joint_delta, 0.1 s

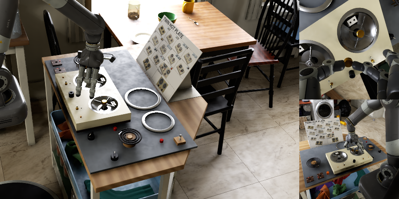R joints -12 13 -7 121 -22 60 120, 469 19 1003, -8 -11 -99, -59 -80 13, 16, tips 0 -22 158, 30 95 176, 0 17 161, -30 95 176. Torso joints 764. Base. Camera -41 -1405 2050, 40 70 -59, 89 -45 8

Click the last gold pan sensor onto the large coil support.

R474536532458502513538485t500512493i500501500m500481489r500501500
